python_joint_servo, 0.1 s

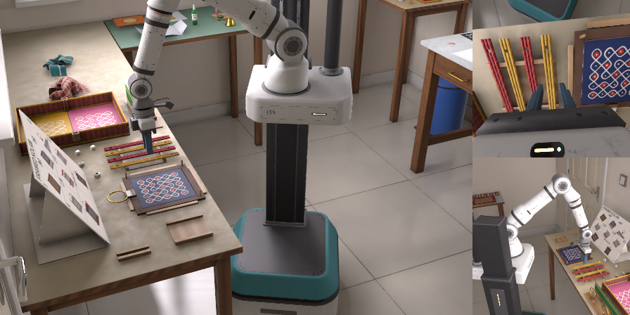R joints 68 48 112 0 21 -7, 240 -446 66, 0 1 -100, 88 48 0, 32. Torso joints 573. Base. Camera 1871 86 1037, -85 -12 -52, -13 99 -2
arm.servo_j([1.187, 0.833, 1.958, 0.000, 0.362, -0.119])
arm.gripper.move(0.032)
torso.move(0.573)
base.move(0.000, 0.000, 0.000)

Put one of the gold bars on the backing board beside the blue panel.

arm.servo_j([1.187, 0.843, 1.948, 0.000, 0.363, -0.118])
